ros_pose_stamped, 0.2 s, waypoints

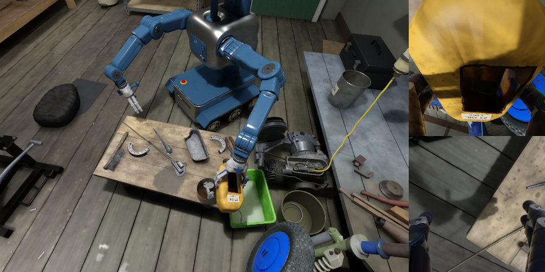R 605 -15 335, -26 13 -96, 22 97 7, 126, tips 0 -75 146, 12 74 147, -12 74 147. L 506 721 384, 34 18 -92, -80 57 -18, 96, tips 0 57 146, 12 -56 147, -12 -56 147. Camera 842 941 1253, -37 -46 -80, -81 59 3
right_pose: {position: {x: 0.6049, y: -0.0147, z: 0.3352}, orientation: {x: -0.104, y: -0.984, z: -0.051, w: 0.137}}
right_gripper: {position: 0.1261}
right_thumb: {thumb_x: 0.0000, thumb_y: -0.0749, thumb_z: 0.1456}
right_index: {index_x: 0.0115, index_y: 0.0736, index_z: 0.1467}
right_middle: {middle_x: -0.0115, middle_y: 0.0736, middle_z: 0.1467}
left_pose: {position: {x: 0.5064, y: 0.7208, z: 0.3842}, orientation: {x: -0.461, y: 0.866, z: -0.001, w: 0.194}}
left_gripper: {position: 0.0964}
left_thumb: {thumb_x: 0.0000, thumb_y: 0.0573, thumb_z: 0.1455}
left_index: {index_x: 0.0115, index_y: -0.0564, index_z: 0.1466}
left_middle: {middle_x: -0.0115, middle_y: -0.0560, middle_z: 0.1467}

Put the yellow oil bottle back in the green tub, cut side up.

right_pose: {position: {x: 0.6048, y: -0.0147, z: 0.3353}, orientation: {x: -0.104, y: -0.984, z: -0.051, w: 0.137}}
left_pose: {position: {x: 0.4650, y: 0.7438, z: 0.3717}, orientation: {x: -0.476, y: 0.866, z: 0.021, w: 0.155}}
left_gripper: {position: 0.0814}
left_thumb: {thumb_x: 0.0000, thumb_y: 0.0308, thumb_z: 0.1449}
left_index: {index_x: 0.0115, index_y: -0.0337, index_z: 0.1466}
left_middle: {middle_x: -0.0115, middle_y: -0.0341, middle_z: 0.1467}
